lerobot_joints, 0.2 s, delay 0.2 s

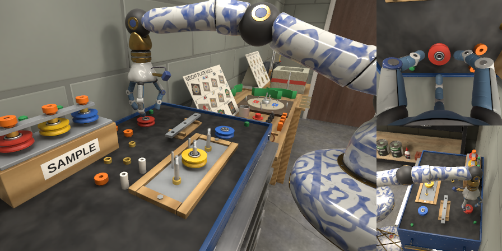R joints 6 62 36 39 -32 85 -44, 691 55 56, 0 -1 -100, 50 87 0, 66, tips 0 -41 147, 35 21 146, -36 20 146. Torso joints 574. Base. Camera 234 569 295, 45 -79 -41, -87 -50 1
{"j1.pos": 6.4, "j2.pos": 62.1, "j3.pos": 36.2, "j4.pos": 39.4, "j5.pos": -31.9, "j6.pos": 84.6, "j7.pos": -44.5, "grip.pos": 46, "thumb_x.pos": 0.0, "thumb_y.pos": -41.1, "thumb_z.pos": 146.7, "index_x.pos": 35.3, "index_y.pos": 20.6, "index_z.pos": 146.3, "middle_x.pos": -35.6, "middle_y.pos": 20.5, "middle_z.pos": 146.5, "t1.pos": 574.3, "forward.pos": 0.0, "left.pos": 0.0, "turn_left.pos": 0.0}

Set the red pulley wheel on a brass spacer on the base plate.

{"j1.pos": 6.7, "j2.pos": 62.5, "j3.pos": 36.0, "j4.pos": 40.8, "j5.pos": -32.0, "j6.pos": 83.0, "j7.pos": -44.1, "grip.pos": 50, "thumb_x.pos": 0.0, "thumb_y.pos": -44.1, "thumb_z.pos": 146.7, "index_x.pos": 38.3, "index_y.pos": 21.6, "index_z.pos": 146.3, "middle_x.pos": -37.6, "middle_y.pos": 21.5, "middle_z.pos": 146.5, "t1.pos": 574.2, "forward.pos": 0.0, "left.pos": 0.2, "turn_left.pos": 0.0}
